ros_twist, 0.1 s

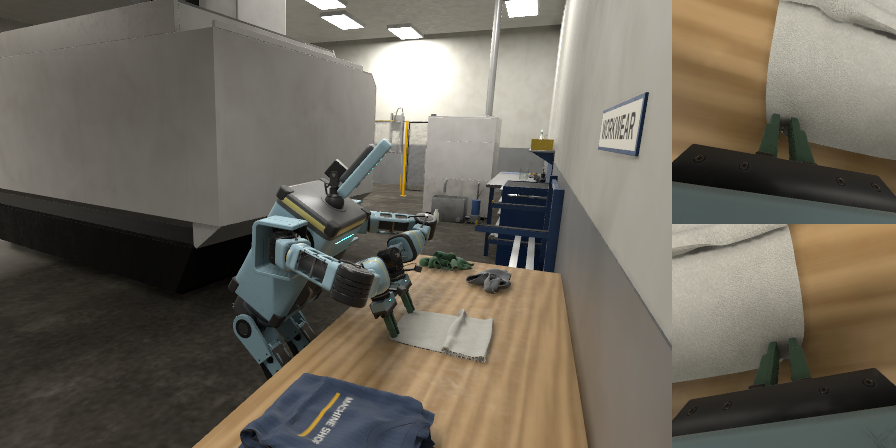R 404 -111 818, 41 -1 -91, 0 -100 1, 15. L 403 103 818, 44 1 -90, 0 -100 -1, 14. Base. Camera 744 -1387 1449, -39 90 -20, 91 40 2

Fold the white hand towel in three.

right_twist: {linear: {x: 0.003, y: 0.025, z: 0.000}, angular: {x: 0.00, y: 0.00, z: 0.00}}
right_gripper: {position: 0.007}
left_twist: {linear: {x: 0.005, y: -0.020, z: 0.000}, angular: {x: -0.04, y: -0.05, z: 0.01}}
left_gripper: {position: 0.007}
cmd_vel: {linear: {x: 0.000, y: 0.000}, angular: {z: 0.00}}
